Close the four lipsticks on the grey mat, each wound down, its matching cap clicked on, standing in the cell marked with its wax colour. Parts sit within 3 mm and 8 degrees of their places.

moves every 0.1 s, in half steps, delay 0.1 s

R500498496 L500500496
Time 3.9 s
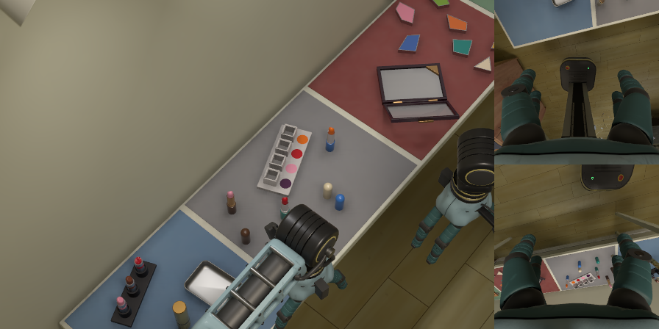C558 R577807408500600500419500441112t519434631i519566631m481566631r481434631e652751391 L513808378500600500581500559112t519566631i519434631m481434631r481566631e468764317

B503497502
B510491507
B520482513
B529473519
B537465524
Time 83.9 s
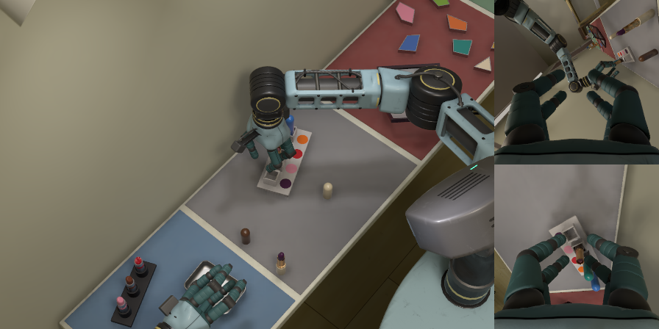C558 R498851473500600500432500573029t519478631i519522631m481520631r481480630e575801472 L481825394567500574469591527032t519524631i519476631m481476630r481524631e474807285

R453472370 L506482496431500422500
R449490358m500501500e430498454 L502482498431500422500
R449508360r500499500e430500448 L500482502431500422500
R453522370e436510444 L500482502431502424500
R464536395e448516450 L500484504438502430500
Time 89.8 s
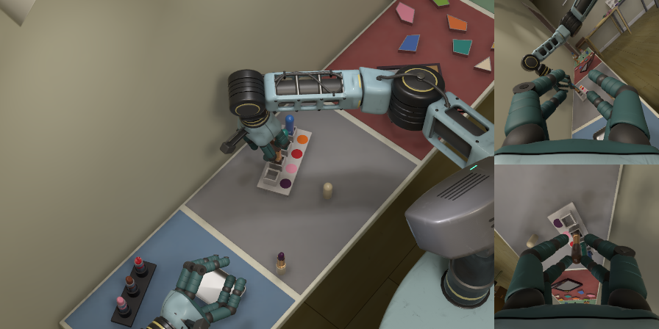C558 R498846478515598514432500573021t519482631i519518631m481513631r481487630e567796468 L480820395567500574552571453032t519524631i519476631m481476630r481524631e472802285

R502502500
R502506500
R504508502
R506508502
R508506504498500502500
R510504506494500504500
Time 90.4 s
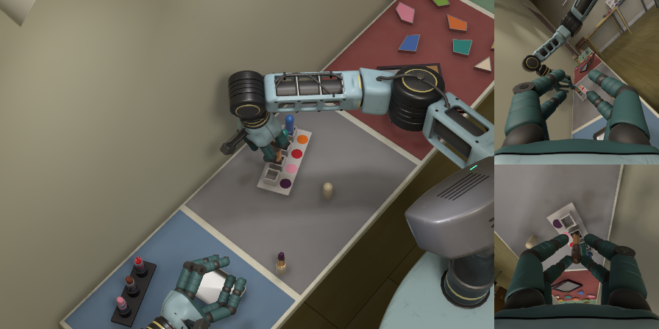C558 R498847478515598514432500573021t519482631i519519631m481513631r481487630e567796468 L480820395567500574552571453032t519524631i519476631m481476630r481524631e472802285

R512504508486500512500
R514506510481500521500
R512514512479500523500
R510524510483500519500
R506530504
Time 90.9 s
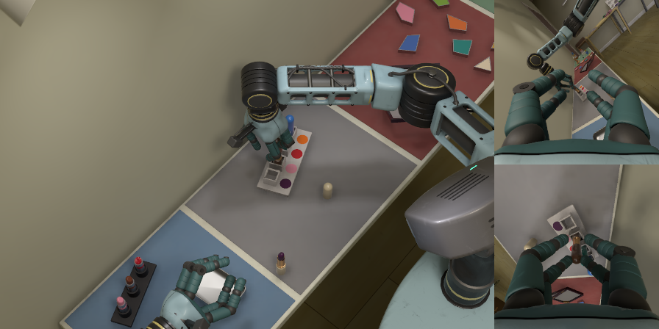C558 R500849480504600504432500573021t519482631i519519631m481513631r481487630e575799472 L480820395567500574552571453032t519524631i519476631m481476630r481524631e472802285

R504532500494500506500
R502528500e500508500
R502526500e500502500
R502524500e498504498
R502524498
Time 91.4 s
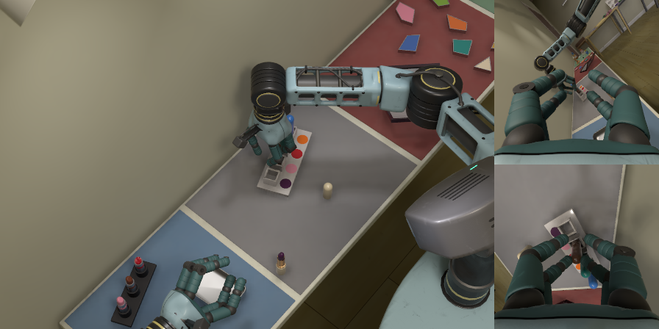C558 R500855480500600500432500573021t519482631i519519631m481513630r481487630e576801473 L480820395567500574552571453032t519524631i519476631m481476630r481524631e472802285

R502526498
R502528500
hold
hold
hold
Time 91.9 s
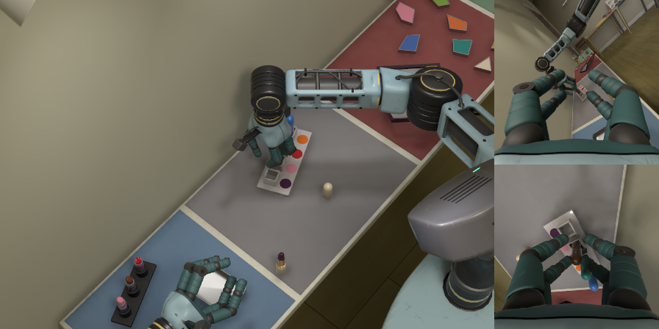C558 R500856480501600502432499573021t519482631i519518631m481513629r481486629e576802472 L480820394567500574552571453032t519524631i519476631m481476630r481524631e472803285

hold
R504518502
R504512502
R504502502
R504494502
R504488500
